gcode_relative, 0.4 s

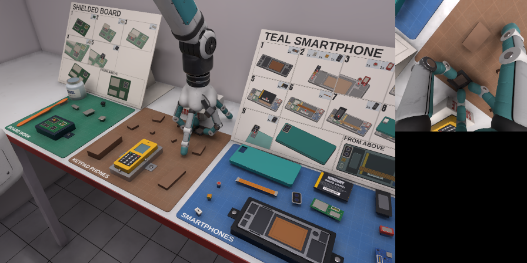R 595 -223 8, 0 0 -100, 39 92 0, 32, tips 0 -26 132, 104 -34 136, 13 18 132, -14 19 132, -106 -35 135. Camera -36 -399 472, 78 22 -58, 26 -96 -1

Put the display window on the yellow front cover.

G91 G1 X-19.9 Y16.7 Z24.6 A-0.5 B0.1 C0.7 S29.4
M100 (little) 1.8 0.8 0.9
